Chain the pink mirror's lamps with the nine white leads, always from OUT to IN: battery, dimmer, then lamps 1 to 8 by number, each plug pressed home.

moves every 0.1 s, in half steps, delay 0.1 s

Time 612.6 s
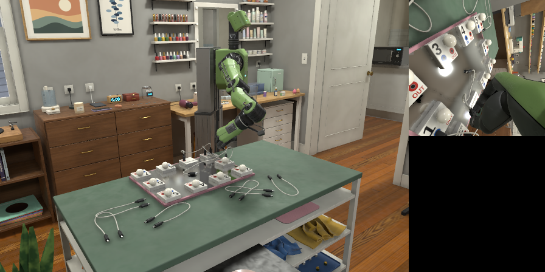C517 R516613587479572566411515456000t513537624i516559625m507544565r490542558e537560638

R490482490508484494500
R487478490511482494500
R483472488512480493500
R480468488514476491500
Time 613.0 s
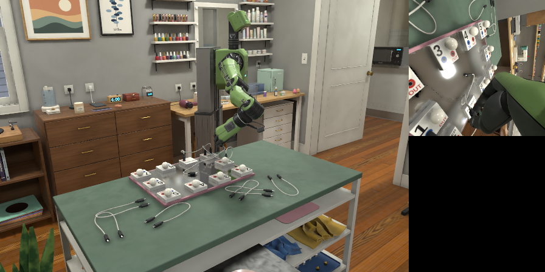C517 R513610585475569568417521448000t513537624i516559625m507544565r490542558e536559637

R476460486518472490500
R472454485518468490500
R466448484518468490500
R464444485518470490500
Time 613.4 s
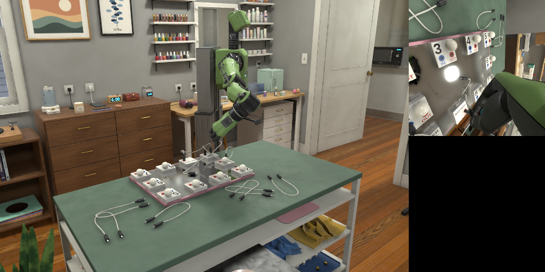C517 R508602582466563570430533437000t513537624i516559625m507544565r490542558e533555636

R460438486518470493500
R454434486515472496500
R452430486512474498500
R449424488510476500500
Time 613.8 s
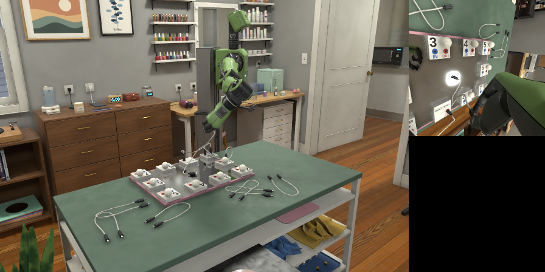C517 R499590579455557569447544428000t513537624i516559625m507544565r490542558e528549636

R446420488505480503500
R443418490502482506500
R443414490498486510500
R444412492493488514500
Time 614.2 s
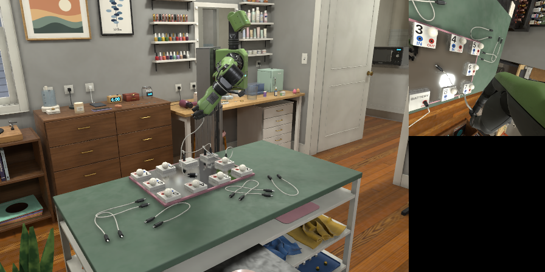C517 R488574576444553563457547423000t513537624i516559625m507544565r490542558e521543636

R455416490490492516500e468472506
R469422487486494517500t501506498
R485428482482494515500t501505499
R499440480477494514500
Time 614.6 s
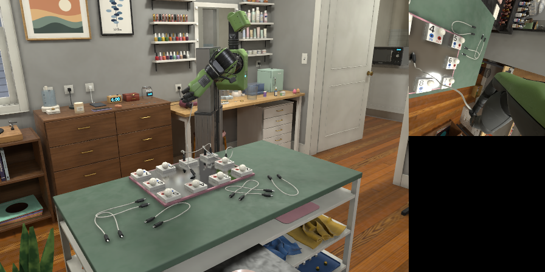C517 R478556574434551556458537417000t513537624i516559625m507544565r490542558e514537637

R512448477473494512500
R522458474472494510500t501505498
R535468471470494507500
R547476469467492504500
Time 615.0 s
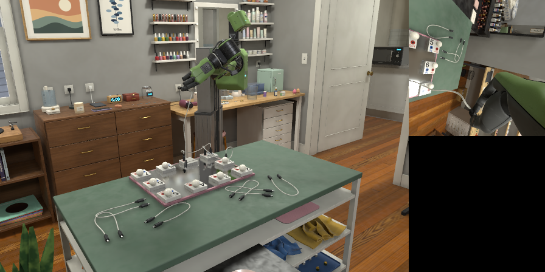C517 R479545568428554544460518410000t513537624i516559625m507544565r490542558e512534638

R562486465465490498500
R572494464464488494500
R574498464464488491500
R576500466465486490500
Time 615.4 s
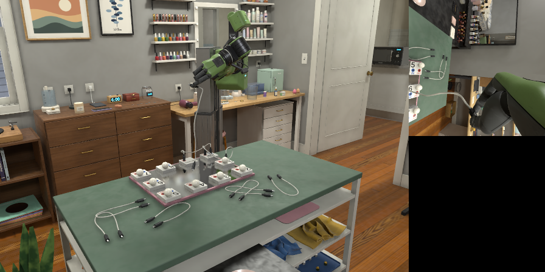C517 R491542560426562525465496406000t513537624i516559625m507544565r490542558e513536637

R575498469467486488500
R576498473467486486500
R576498473467486486500
R578498475468486483500
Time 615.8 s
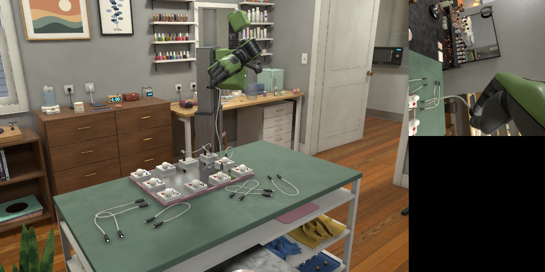C517 R506543553430571501473475407000t513537624i516559625m507544565r490542558e516539637

R579498476469484481500
R579498479471484480500
R578498482472484479500
R577498483472484479500
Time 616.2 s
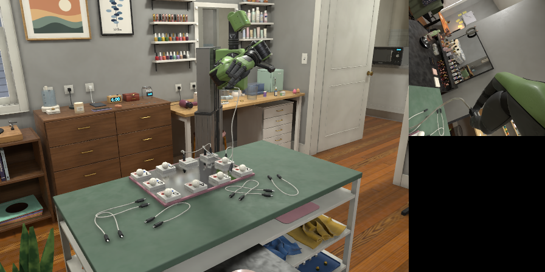C517 R523543547440577478479458412000t513537624i516559625m507544565r490542558e518543636

R577498486472484476500
R575500487475484476500
R570500491478484477500
R563498492481486477500
